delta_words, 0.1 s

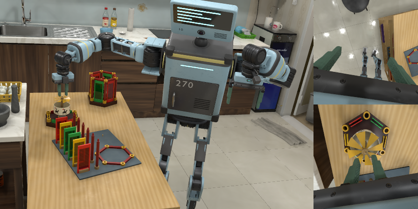R -441 843 1916, 0 100 0, 84 0 55, 28. L 421 566 1380, 0 100 0, -99 0 15, 110. Base. Camera 1025, 5 41 91, 99 -11 0

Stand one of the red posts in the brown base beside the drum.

R right 17 up 17 near 33 cw 7 L right 0 B500500500
